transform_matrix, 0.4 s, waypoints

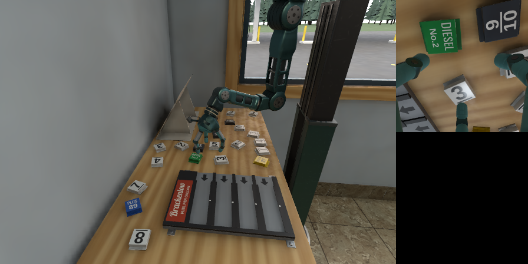R 353 168 62, 0 0 -100, -68 -74 0, 98, tips 0 -57 152, 50 29 152, -50 29 152. Base. Camera 238 989 573, 17 -87 -47, -98 -18 -1
matrix: 0.736 -0.677 0.001 0.353 -0.676 -0.736 -0.002 0.168 0.002 0.001 -1.000 0.062; gripper: 0.098; thumb: 0.000 -0.057 0.152; index: 0.050 0.029 0.152; middle: -0.050 0.029 0.152
base: 0.000 0.000 0.000

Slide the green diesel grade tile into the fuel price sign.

matrix: 0.736 -0.677 0.002 0.353 -0.677 -0.736 -0.002 0.168 0.003 0.000 -1.000 0.062
base: 0.060 0.002 0.053
